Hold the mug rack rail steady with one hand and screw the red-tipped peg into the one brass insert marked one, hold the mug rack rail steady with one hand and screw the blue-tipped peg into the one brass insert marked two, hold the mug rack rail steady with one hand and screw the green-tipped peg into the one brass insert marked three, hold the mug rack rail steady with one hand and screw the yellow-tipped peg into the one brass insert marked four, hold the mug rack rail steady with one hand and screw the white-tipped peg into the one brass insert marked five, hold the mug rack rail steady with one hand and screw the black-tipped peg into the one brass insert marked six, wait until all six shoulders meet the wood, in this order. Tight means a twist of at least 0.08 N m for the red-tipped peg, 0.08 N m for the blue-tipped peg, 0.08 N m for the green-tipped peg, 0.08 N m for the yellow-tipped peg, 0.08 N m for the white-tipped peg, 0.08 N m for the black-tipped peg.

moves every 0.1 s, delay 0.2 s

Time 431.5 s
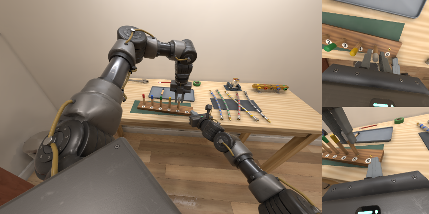C541 R544627384482533593598500519000e573597259 L525616394500600500599500489023e471532371

L500500501500444500500e499503501
L500501501500444500500e500500500
L500501501500444500500
L501501500500445500500e500498499
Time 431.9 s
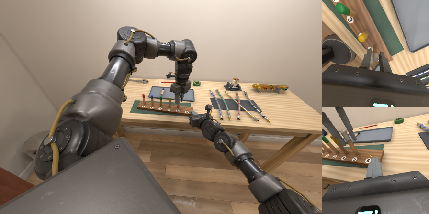C541 R544627384482533593598500519000e573597259 L525616395500600501575500566023e471532371

L500501500500445500500e500497499
L500500500500444500500
L500501501499444499500e499499500
L500502501499444499500
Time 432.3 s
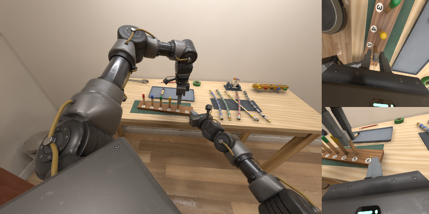C541 R544627384482533593598500519000e573597259 L525616394500600501514499599023e471531371

L501501501500444500500e500500500
L500501501500444500500e501499500
L501500501500445500500
L501500500500448500493
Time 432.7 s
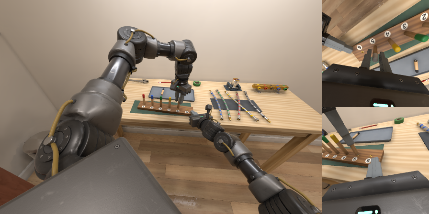C541 R544627384482533593598500519000e573598259 L525617394500600500429500570023e471532371

L500501501500466500500
L500501501500491500500
L500501501500521500500e500496499
L500501500500544500494
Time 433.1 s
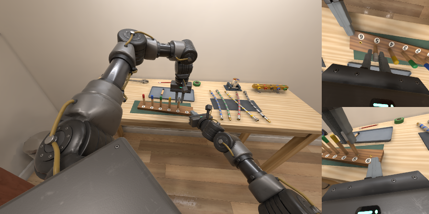C541 R544627384482533593598500519000e573597259 L525616394500600501402500518016e471534372

L501501501500555500500e502490497
L500501501499556500495
L500501501500556501500
L500500501500556501495
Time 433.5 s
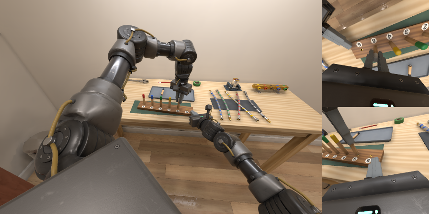C541 R544627384482533593598500519000e573597259 L525616395500600500431500572013e471531371

L500501501500557500500e503490497
L500501501500557500500e502494498
L500501501500556501500
L500501501500556501500e500502500
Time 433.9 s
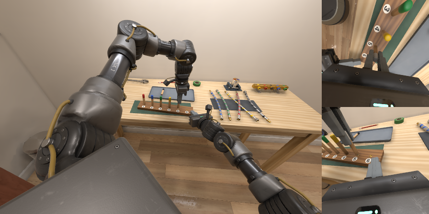C541 R544627384482533593598500519000e573597259 L525617394500600500497500600013e472528370

L500501501500556500500
L500500501500557500500e500500500
L500500501501557500500
L500501501501556500500e499501501
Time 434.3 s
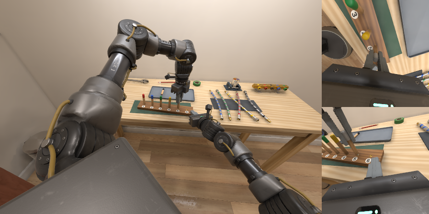C541 R544627384482533593598500519000e573597259 L525616394500600500579500562013e472528370

L500501502501557500500
L500501502500556500500e500500500
L501501501500557500500e500501500
L501500501500557500500
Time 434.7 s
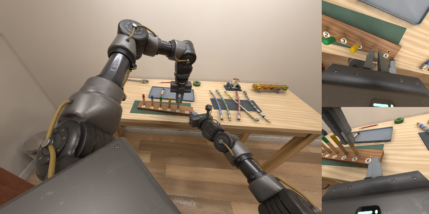C541 R544627384482533593598500519000e573597259 L525617394500600500599500484013e472528370

L501501501500557500500e499500500
L501501501500556500500
L501501501500556500500e499503501
L501501501500556500500
